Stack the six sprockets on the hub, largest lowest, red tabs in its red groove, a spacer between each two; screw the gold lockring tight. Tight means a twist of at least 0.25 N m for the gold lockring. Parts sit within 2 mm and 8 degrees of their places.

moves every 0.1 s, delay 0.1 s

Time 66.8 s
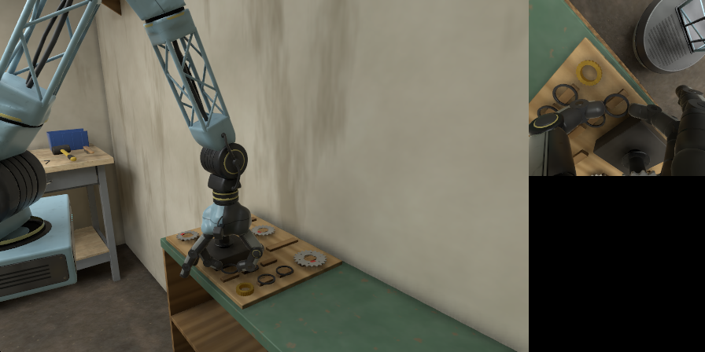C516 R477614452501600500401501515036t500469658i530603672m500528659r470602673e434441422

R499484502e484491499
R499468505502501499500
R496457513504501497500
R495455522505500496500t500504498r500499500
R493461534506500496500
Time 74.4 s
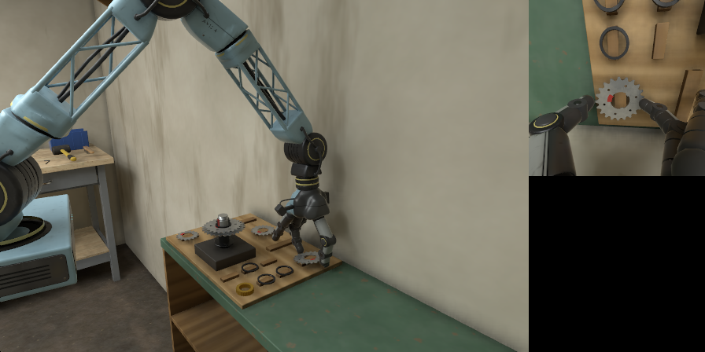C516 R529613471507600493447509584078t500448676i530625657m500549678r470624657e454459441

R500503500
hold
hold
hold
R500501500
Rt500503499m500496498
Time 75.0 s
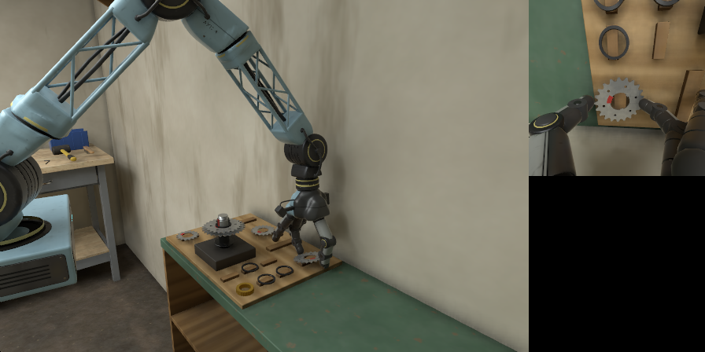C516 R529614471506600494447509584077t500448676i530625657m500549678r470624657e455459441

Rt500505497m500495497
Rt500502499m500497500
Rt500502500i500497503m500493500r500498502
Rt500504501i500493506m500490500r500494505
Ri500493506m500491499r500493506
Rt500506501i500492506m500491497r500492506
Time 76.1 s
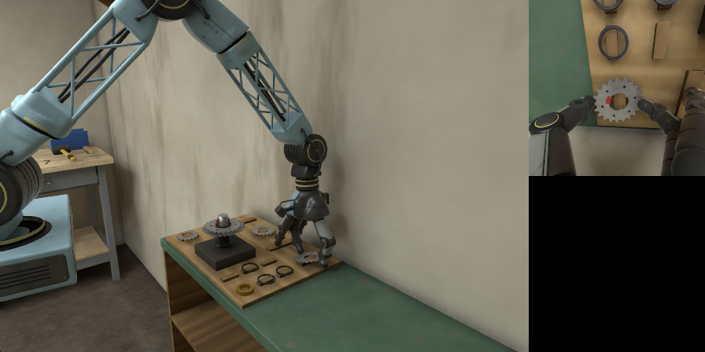C516 R529614471507600494447509584072t500450676i530613666m500546676r470612667e455459441

R500496499i500492505r500494504
R500494500i500492505r500497501
R500491500
R500488501i500496502r500498501
R500489501r500496502
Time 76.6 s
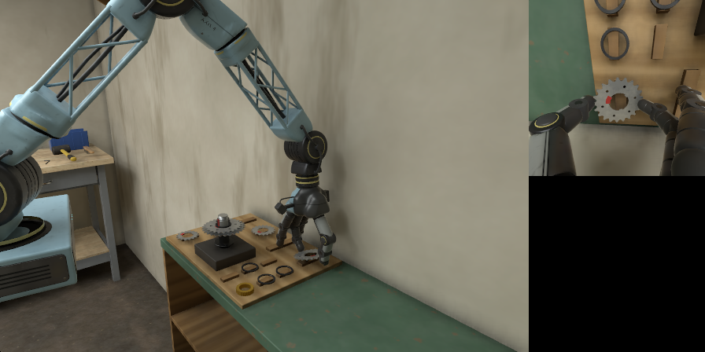C516 R529611471507600493447509584073t500451676i530603673m500546676r470604672e453458441

hold
hold
hold
hold
R494486501501504500500
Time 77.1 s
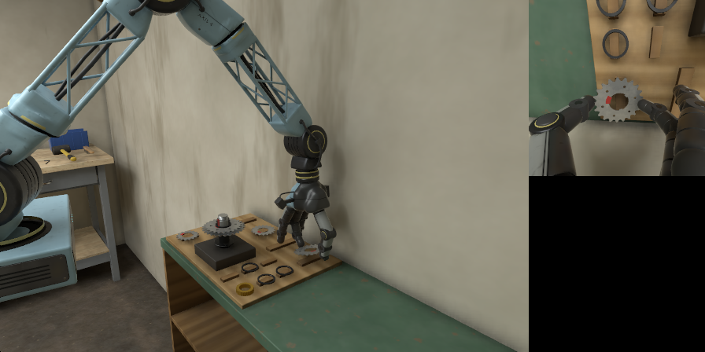C516 R529608471507600493447509584072t500451676i530600674m500546676r470601673e452456440

R486472502501510500500
R472466505502522500500
R460469508503534500500
R455473509504542501500
R452476509504545501500
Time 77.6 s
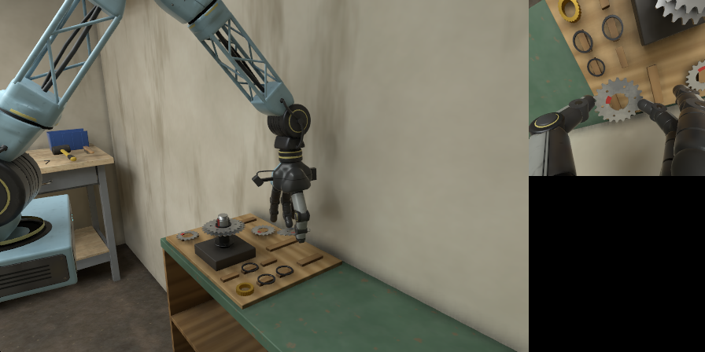C516 R515594473505600495485506599072t500451676i530600674m500546676r470601673e439446441

R451481509503544502500
R450484510503542503500
R449486510502534503500
R448487510501525502500
R451491510500514502500
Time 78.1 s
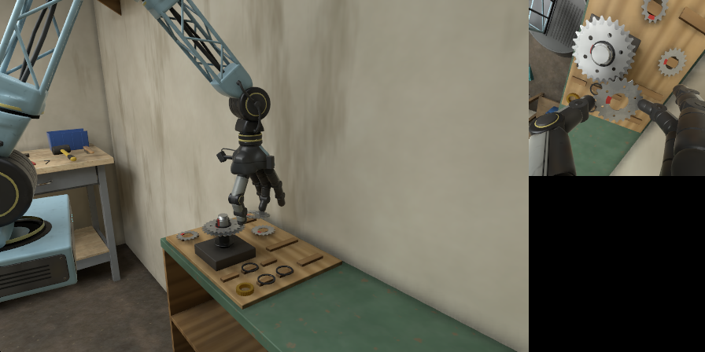C516 R488585478501600499556500583072t500451676i530600674m500546676r470601673e416434443

R457495508
R469501506500500501500
R479505504
R489504503
hold
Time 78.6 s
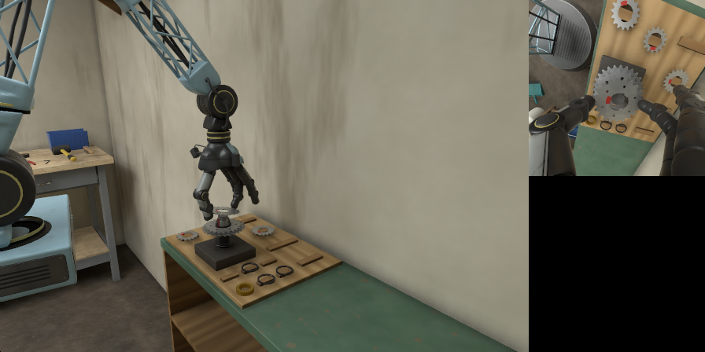C516 R470584481500600499563501578072t500451676i530600674m500546676r470601673e404430441

hold
R500500500500500501500
hold
hold
R502503499500499500500
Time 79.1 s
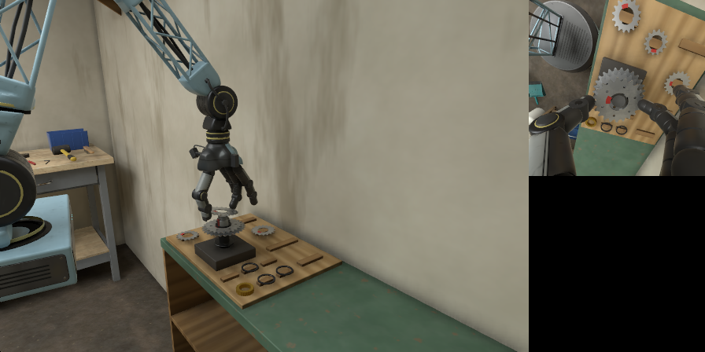C516 R469584481499600499563501578072t500451676i530600674m500546676r470601673e404430441

R504508498500498501500
R504509499
R502507500499499501500
R499504500
R499503500
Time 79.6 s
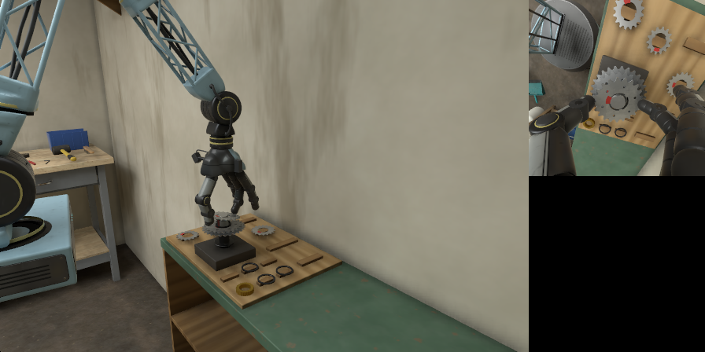C516 R470588481497600498561503579072t500451676i530600674m500546676r470601673e408431443

R499502499500501500500
R499501499499502500500
R499500499500502499500
hold
R499501499502500498500
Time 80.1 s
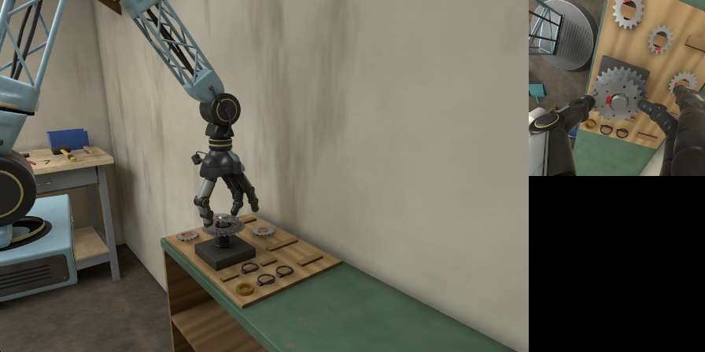C516 R470589480498600498563503578073t500451676i530600674m500546676r470601673e408431443

R499502499504500497500
R499501498505500495500
R499500498507500494500
R499502499508500494500
R499503499507500495500
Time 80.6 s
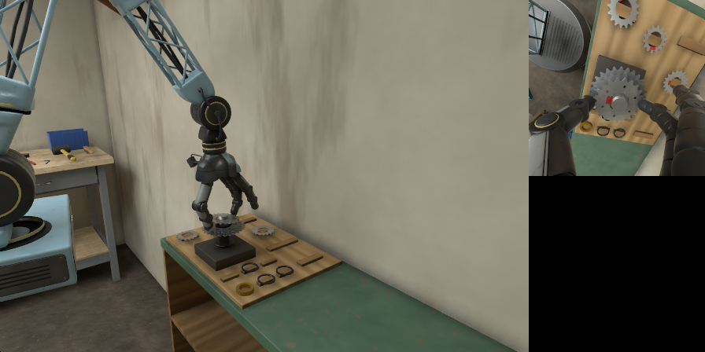C516 R470590480506600508562491578072t500451676i530600674m500546675r470601673e405430440

R499503499504500497500
Rt500505500m500492499
Rt500502500m500497500
Rt500499500m500500501
R500499500m500501501
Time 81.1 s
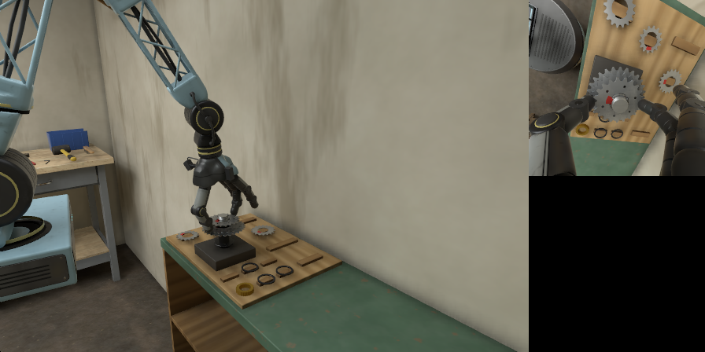C516 R470591480509599512562484577073t500451676i530600674m500547676r470601673e404429437

Rt500499500m500501502
Rt500499500m500502502
Rt500497500m500503501
Rt500496500
Rt500497500i500504498m500502500r500504498
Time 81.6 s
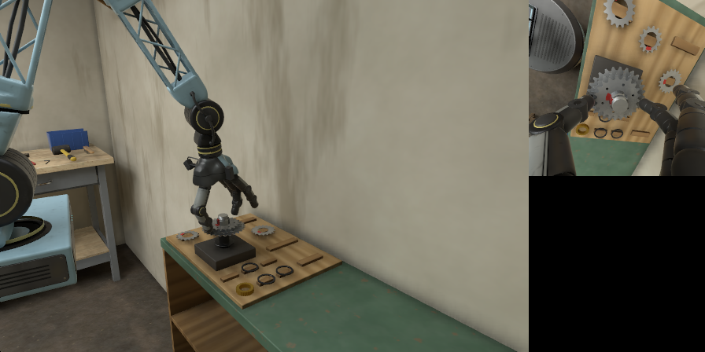C516 R470590480509599513562484577078t500448676i530600674m500549678r470601673e404429437

Rt500499500i500514492r500514492
R500499500t500501500i500516490r500518489
Ri500515490r500515489
Ri500510492r500510492
Ri500508493m500499500r500507494
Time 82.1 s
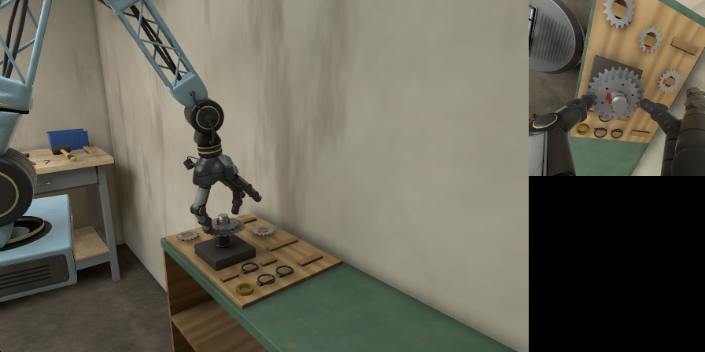C516 R470590480509599513562484577081t500447676i530618663m500551678r470618662e404429437

hold
R500500498500501500500t500501500i500504497r500503497
R503500486500507501500t500504499m500496499
R506500470500515502500t500508494m500492494r500501499
R517504460501527505500t500511489m500490489
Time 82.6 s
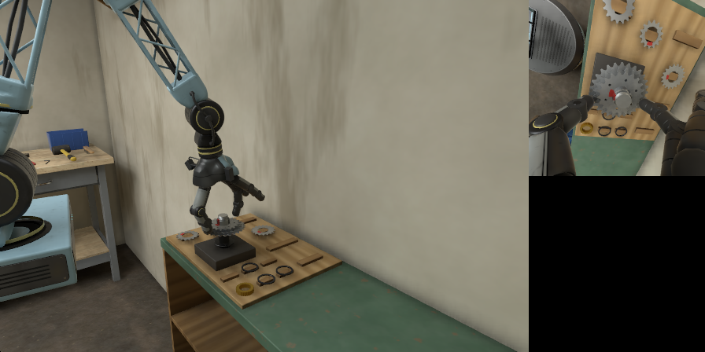C516 R471590476509599512567485572076t500449675i530625657m500548677r470624657e404429436

R531510458500540507500t500511485m500490485
R541516465499547507500t500510487m500495493
R545518474499549506500t500506498i500498502m500496501r500498502e539519524
R546520482498548506500t500496505i500499500m500500499r500500501
R548523489497547505500t500496503m500497495
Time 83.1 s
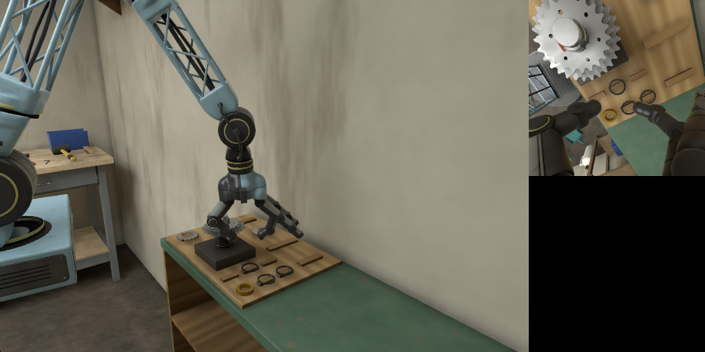C516 R490597458504600506600496501049t500464661i530624657m500536666r470624657e417434440

R545527494497543503500t500499496i500501499
R539530498497537502500t500504494m500500499
R528529500498525501500t500507497i500502498m500492498r500499501
R516525501498514500500t500500498i500503497m500499499r500501499
R506515500499506499500t500499501i500504497m500501499
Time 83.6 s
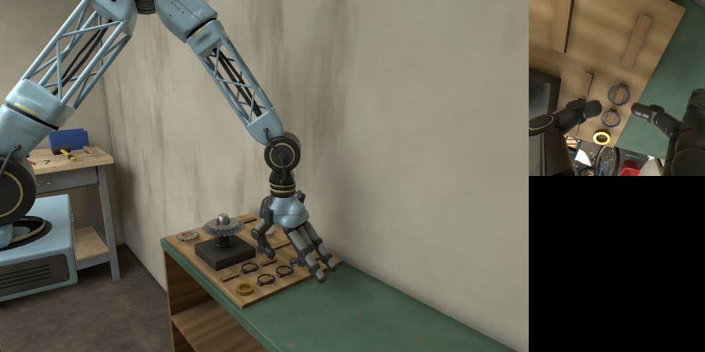C516 R510612456499600501580501439042t500466659i530621660m500531661r470623659e438451457

Rt500499499m500503500
Ri500503497r500502498
hold
Rr500503497
R499502500
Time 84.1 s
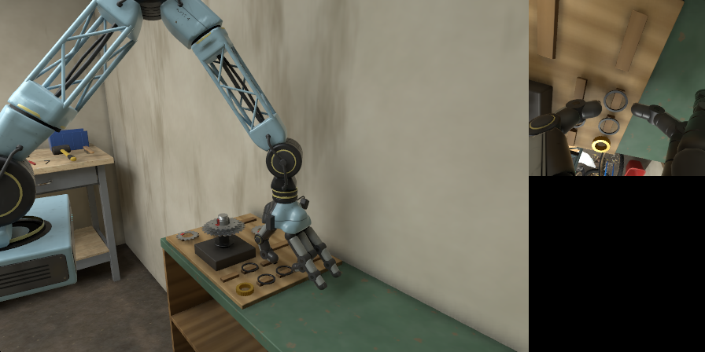C516 R511614456500600500578500437045t500465658i530624657m500533660r470622659e441453459

R499505501
R499506501
R500506500
R500506499
R500505500
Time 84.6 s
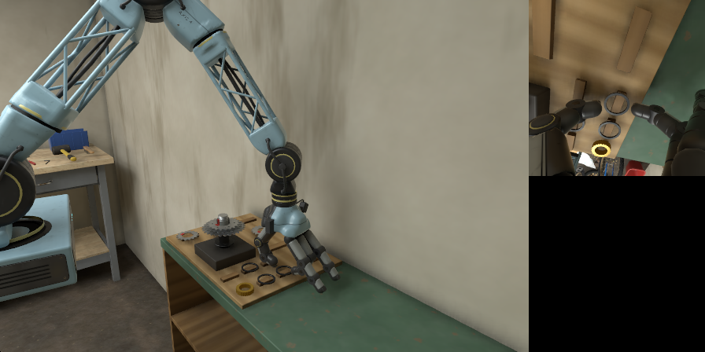C516 R510617456500600500578500437045t500465658i530624657m500533660r470622659e442455460

hold
R500500500
Rm500498500r500502498
Rt500504500m500494500
Rt500508500m500495500
R500500500t500506500m500495500
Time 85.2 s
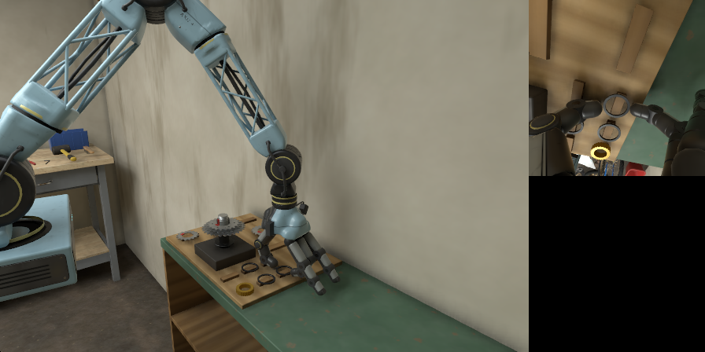C516 R511618456500600500578500437040t500466658i530624657m500529660r470622660e443455460

Rt500500501m500499500
Rt500500499i500498502m500496498r500502498
Rt500501499i500493506m500494498r500498501
Ri500493506r500495504
Rt500503499i500492506r500495504
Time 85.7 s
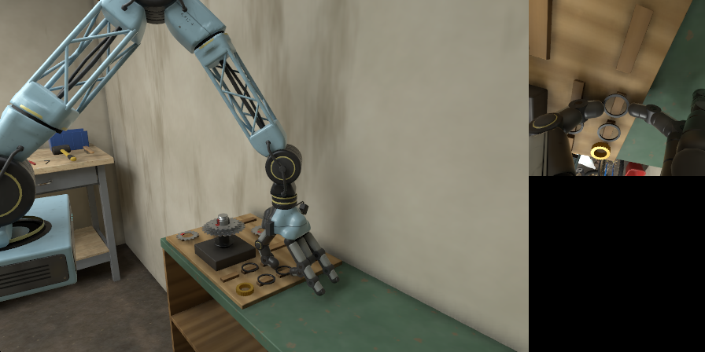C516 R511618456500600500578500437036t500468658i530621660m500527660r470618663e443455460

Ri500492506r500498502
Ri500492506r500499500
Rt500503499i500492505m500495499
Ri500493504r500498501
R500499500i500495503r500494504
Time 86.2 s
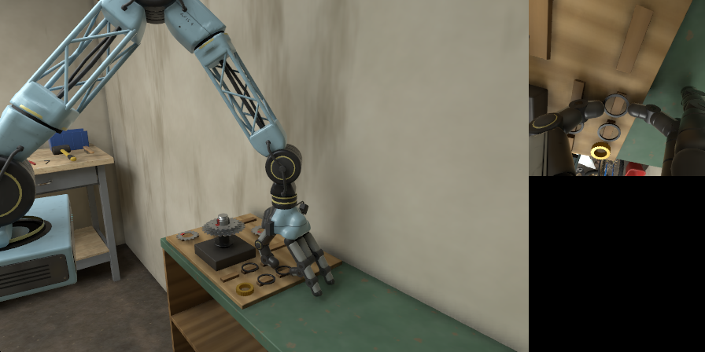C516 R511618456500600500578500437035t500469658i530609669m500527660r470612667e443455460

R500498500i500495503r500492505
R500497500
R500494500
R500490500t500504499r500497501
R500489499
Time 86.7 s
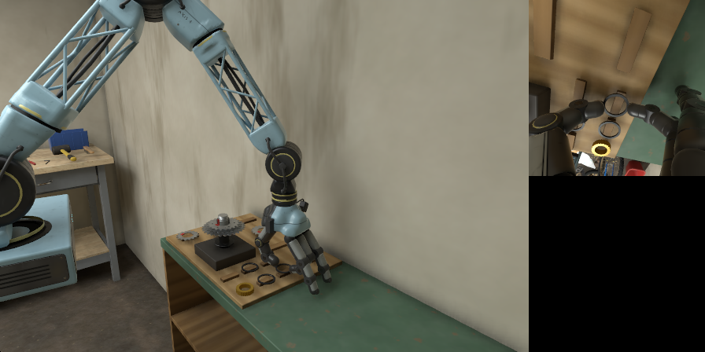C516 R511616456500600500578500437034t500469658i530603672m500526660r470604672e442454460

R500493500
hold
hold
hold
R497484502
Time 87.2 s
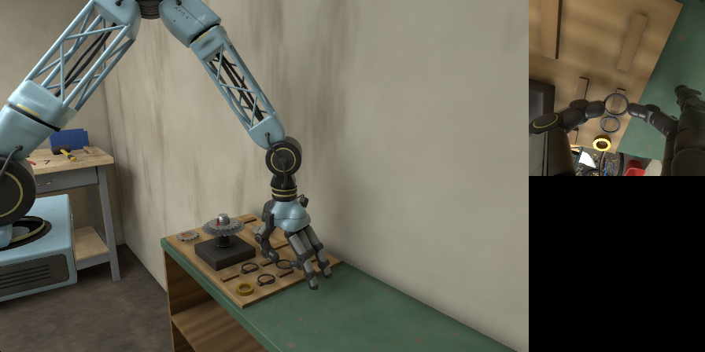C516 R511613456500600500578500437034t500469658i530603673m500526660r470602672e440453459

R493468505498500501500
R483458512497500502500
R474458519496500503500
R465463525495500504500
R459470529494499505500
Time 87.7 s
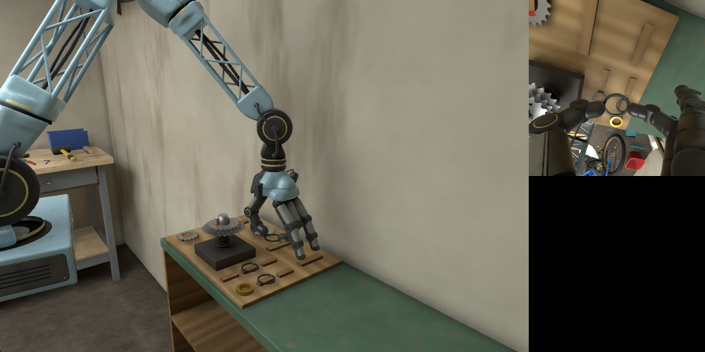C516 R502595462498600496578499437034t500469658i530603673m500526660r470602672e426444460

R456477531494499505500
R456483532494500504500
R458490529495500504500
R463497526496500504500
R473504519
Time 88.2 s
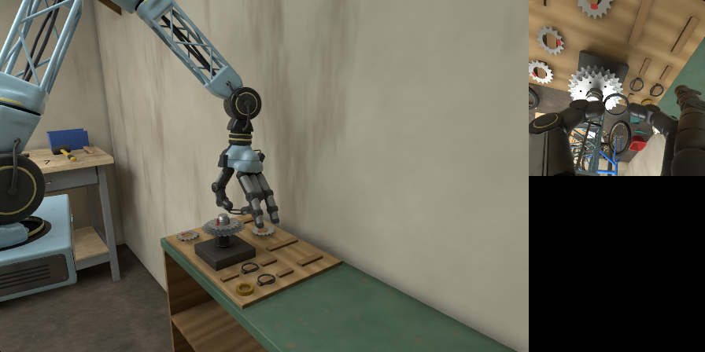C516 R478586477492599486578498438034t500469658i530603673m500526660r470602672e406437463

R482507513
R491506506
hold
hold
hold
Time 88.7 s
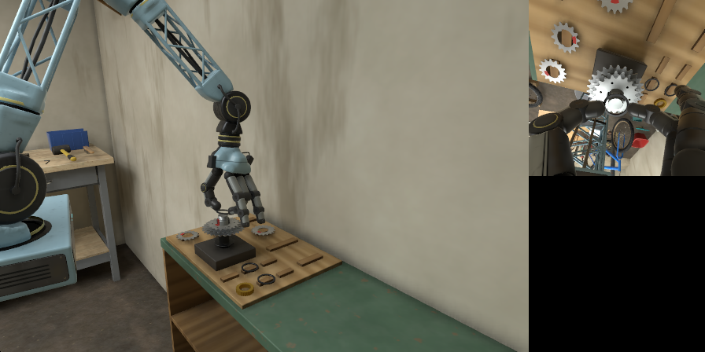C516 R471588482490598485578498437034t500469658i530603673m500526660r470602672e402437466

R499504499
R498508498
R498508499499500501500
R499506500
R500504500499500501500
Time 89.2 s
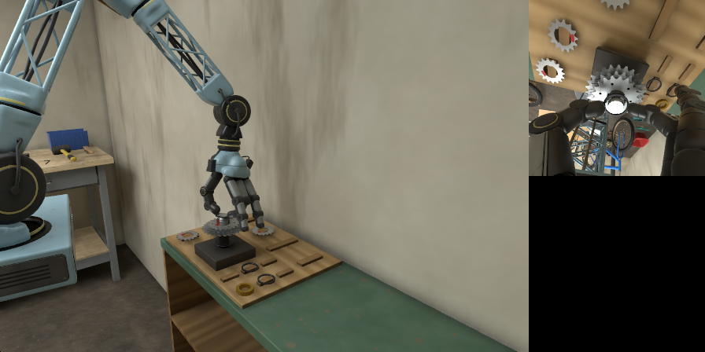C516 R471591481489598484578498437034t500469658i530603673m500526660r470602672e404438467

R500503499
R499501499
R498501499
hold
R499501498501500499500
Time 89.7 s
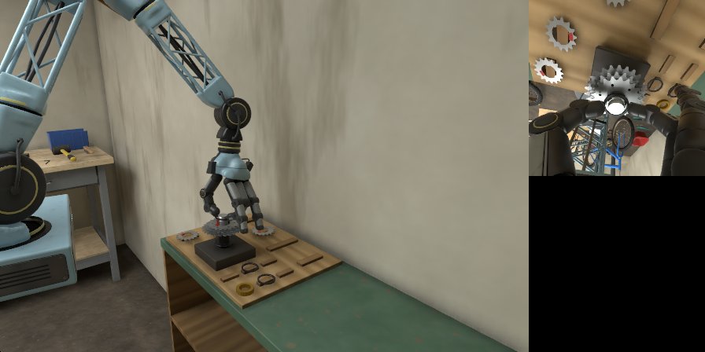C516 R470592481489598484578499437034t500469658i530603673m500527660r470602672e405438468

R499501498502500497500
R499501498504500496500
R499502498506500496500
R499503498507500495500
R499504499506500495500
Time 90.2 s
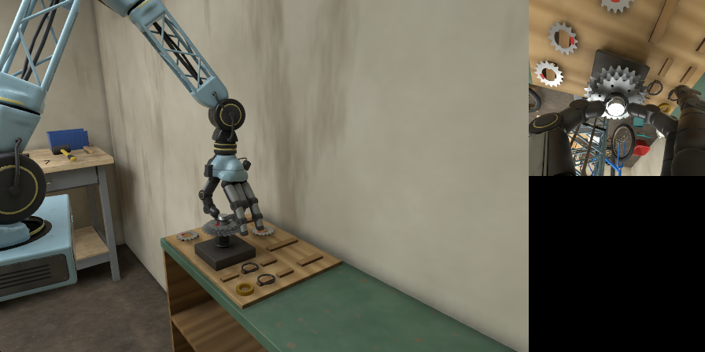C516 R471593481494599491578499437034t500469658i530603673m500526660r470602672e403436465

R499504499505500495500
R500504499504500496500
R500504499
R500503500501500499500
R500502500t500502499m500496498
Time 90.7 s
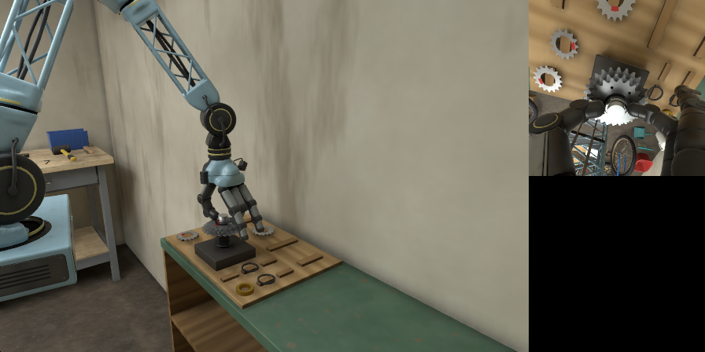C516 R470595481501600498578498437034t500469658i530603673m500526660r470602672e403434460

Rt500501500m500499500
Rt500499500m500501500
hold
Rt500498500m500502500
Rt500498500
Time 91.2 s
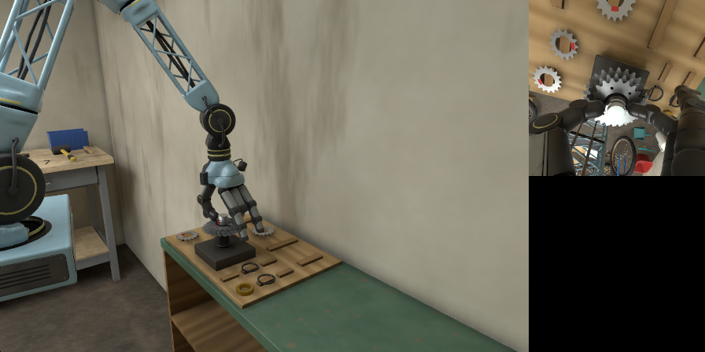C516 R470595481501600498578498437035t500469658i530603673m500527660r470602672e403434460

Rt500496500i500507496m500504500r500507496
Rt500498500i500514491m500504500r500513492
Ri500516489r500517489
Ri500514490r500514490
Ri500509493r500510493
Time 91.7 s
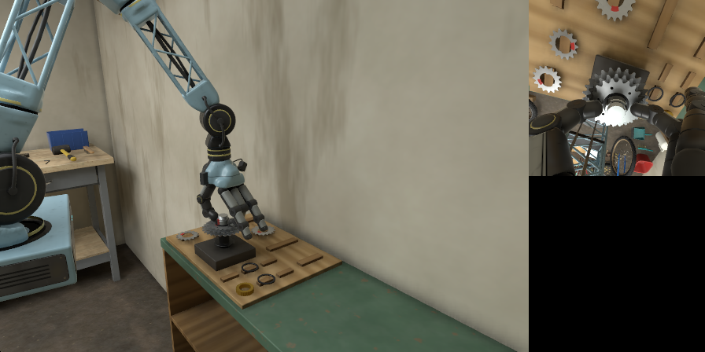C516 R470595481501600498578498437043t500466658i530617664m500532660r470617664e403434460

R500499500i500505495r500506495
Ri500502498
Ri500502498
Rr500503497
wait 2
R494482497500490500500t500497500m500503500
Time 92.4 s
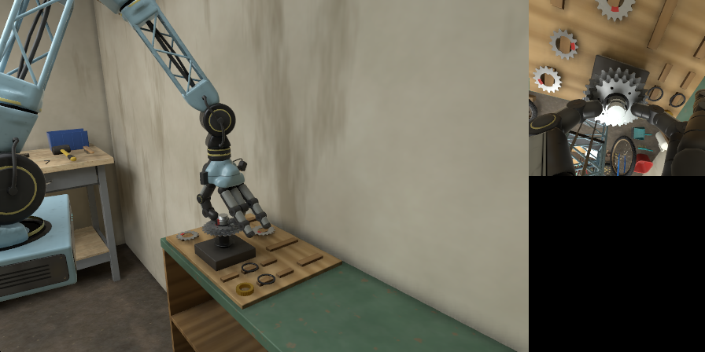C516 R470595481501600498578498437043t500466658i530624657m500532660r470622659e403434460

R486465496499478500500t500494506m500506505
R479458499498465500500t500491511m500508509
R479465506497455501500t500490513m500508512
R495482517497453501500m500506509
R513497525497455502500t500494506
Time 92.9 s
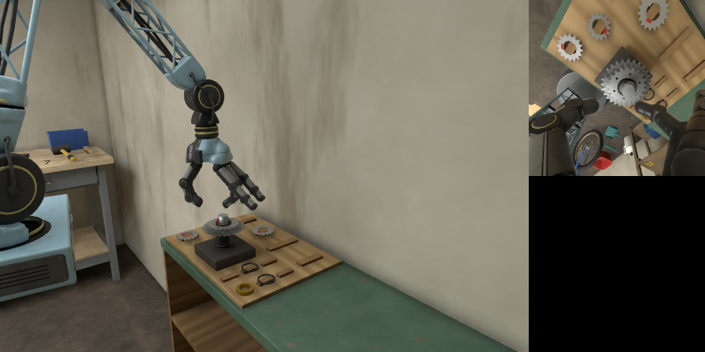C516 R463579481503600497598497482061t500457667i530625657m500541669r470622659e391427444

R523507529497457502500t500498502
R524511528497457502500t500498501e523512527
R524511525497456502500t500502499
R525513525497455502500t500503498
R526515524497454502500t500503499
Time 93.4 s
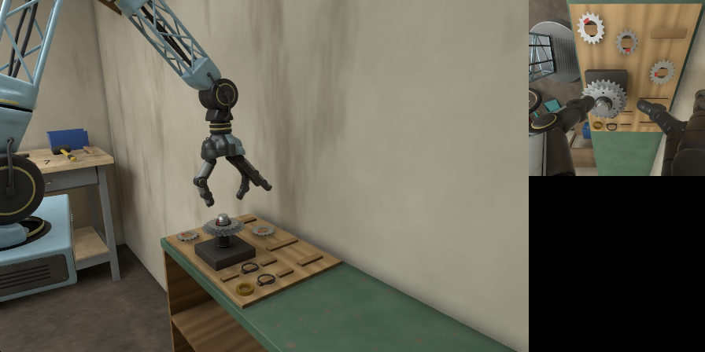C516 R473582495504600493578501562070t500451674i530625657m500544674r470622659e400432455

R526516523497454502500t500501499
R526517524497454502500
R527521524497453503500
R528525524497453503500
R527531522497456503500
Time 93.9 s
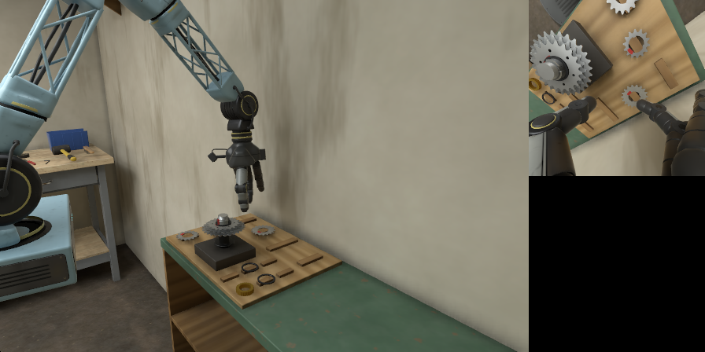C516 R487591509505599490500510600067t500454672i530625657m500544674r470622659e418442465

R523536520497460503500
R515533513498471502500
R507526506499485500500
R502514502500494499500
hold
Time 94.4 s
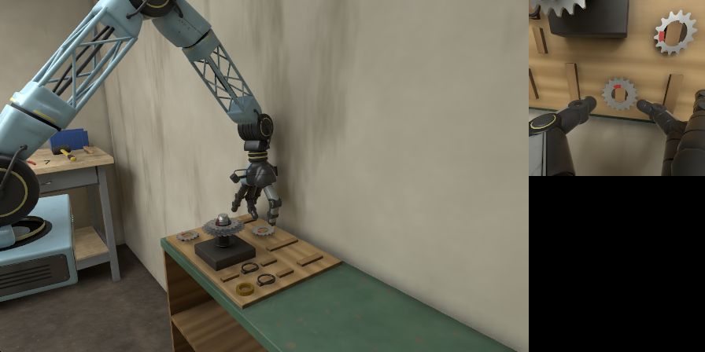C516 R497608518507599488442514580068t500453672i530625657m500544674r470622659e434455472

hold
hold
R500503498501501499500
R500507497500501499500
R500508497500501499500
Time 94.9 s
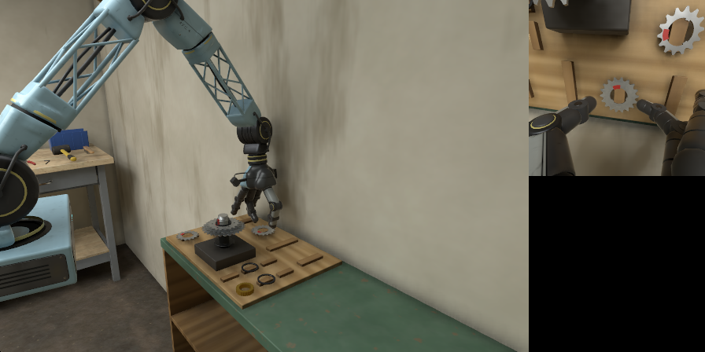C516 R497610518508599489441514580068t500453672i530625657m500544674r470622659e435455472

R500508500
R500507500
R500505499
R500503499
R500503500
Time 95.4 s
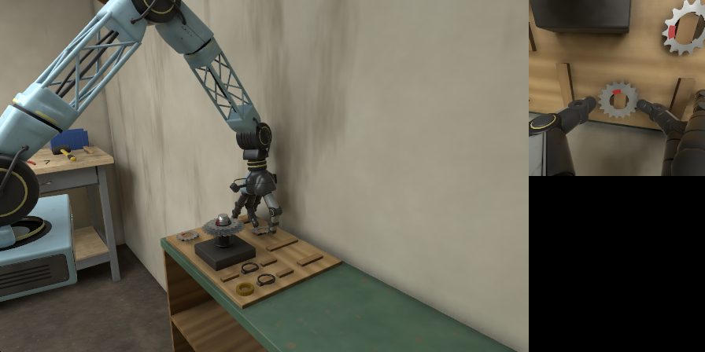C516 R497613517509599489442514580068t500453672i530625657m500544674r470622659e436457474

R500502500e498502504
Rr500502498
hold
Rm500501501r500504496
Rr500503497
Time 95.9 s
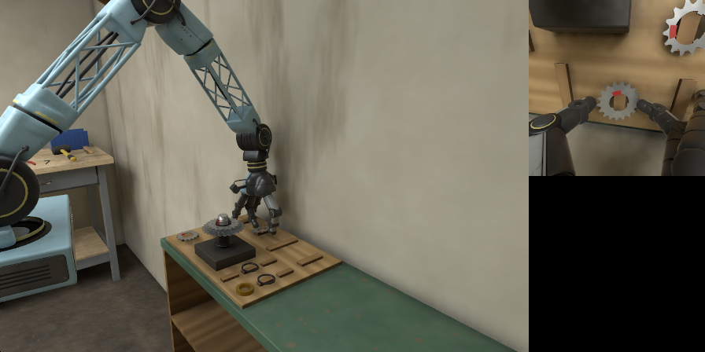C516 R497614517509599489442514580067t500453672i530625657m500544674r470622659e435458475

R500501500
R500502500r500504496
hold
Rr500504497
hold
Rr500501498
hold
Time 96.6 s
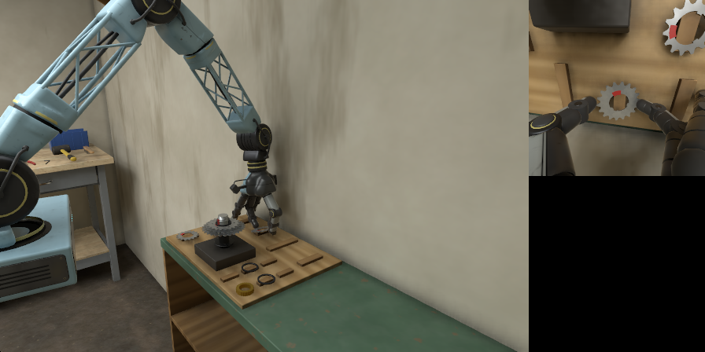C516 R497614517509599489442514580067t500453672i530625657m500544674r470624657e436458474

Rm500502501
Rt500502497m500499498r500501500
R500503499t500505494m500497496
R500504499t500503499i500498502m500495499r500498502
Rt500504500i500493506m500492499r500493506
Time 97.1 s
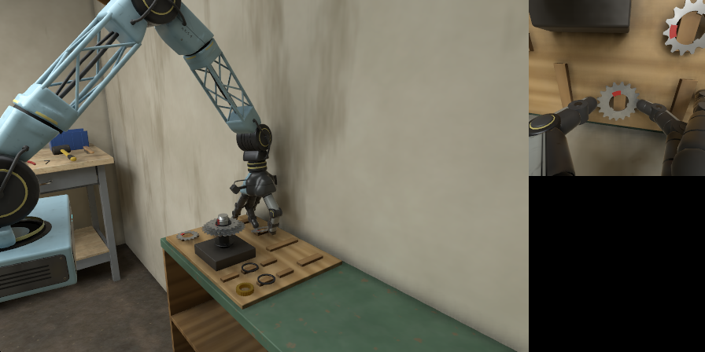C516 R497615517509599489442514580064t500456670i530625657m500543673r470626656e436458475

Rm500493500r500493506
R501502499t500505499i500492506m500493499r500492506
Ri500492506r500492506
hold
Ri500492506r500492506
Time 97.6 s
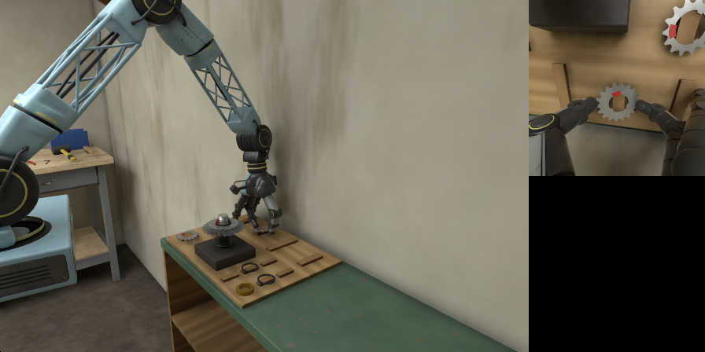C516 R497615518508599490442513580062t500456670i530621660m500541672r470621660e436458474

hold
R502500498
R502499497
R502496497
R501493497
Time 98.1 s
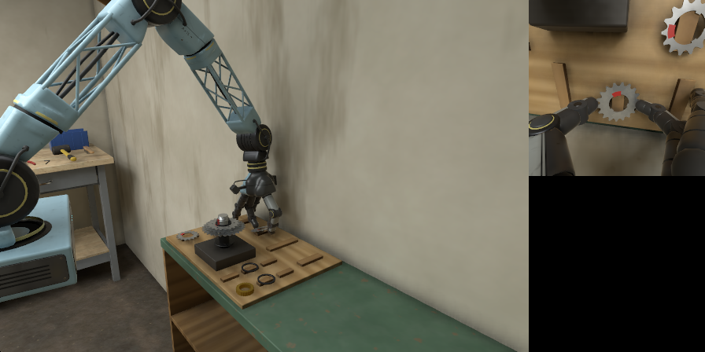C516 R497614518508599490441513580062t500457670i530620661m500542673r470620661e436458474

R501490498t500504499i500492506r500492506
R501488499i500492505r500492505
R500491500i500492505r500492505
Ri500492505r500492505
R500500500499500500500i500493504r500493504
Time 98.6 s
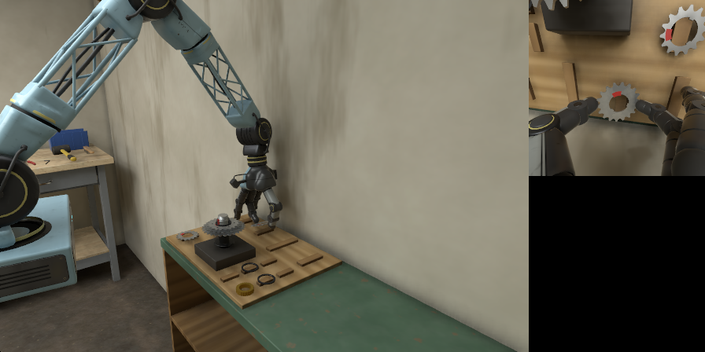C516 R497610517509599489442514580062t500457670i530608669m500542673r470608669e434455473

Ri500493504m500493498r500493504
hold
R500497500
R498484498501501500500
R495470494502503501500
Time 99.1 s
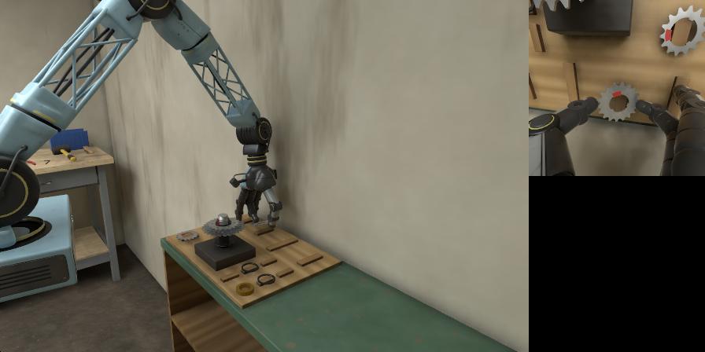C516 R497609517509599488442515580062t500457669i530600673m500542672r470600673e434455473

R488461483503505501500
R481460473504507502500
R474464466505508503500
R470472460505509504500
R468481457505509504500
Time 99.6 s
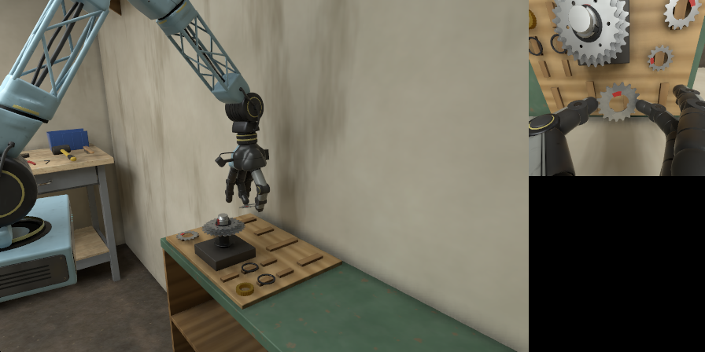C516 R488589504505600495451507587062t500457669i530600674m500542672r470600674e422441457

R467487456505508504500
R469493460504507503500
R474497466502506503500
R480501474501504503500
R486504482
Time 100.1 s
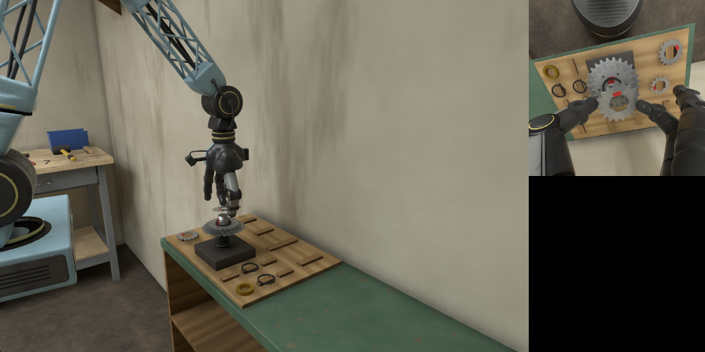C516 R472584483500600502463498593062t500457669i530600674m500542672r470600674e408431439

R493503490
hold
hold
hold
R501502501500498501500
